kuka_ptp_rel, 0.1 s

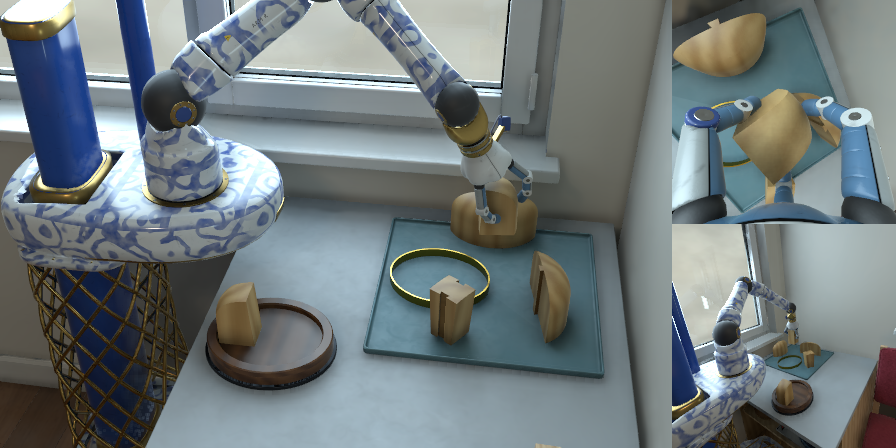R joints -37 52 -49 97 81 47 2, 643 89 191, 37 25 -90, 57 -82 1, 54, tips 0 -37 146, 26 15 144, -32 18 146. Torso joints 579. Base. Camera 613 -1321 1112, -16 80 -57, 98 18 -2

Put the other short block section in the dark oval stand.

PTP_REL {A1 0.25, A2 -2.32, A3 -0.19, A4 4.68, A5 1.00, A6 -0.98, A7 -3.99}
GRIP(39.1)
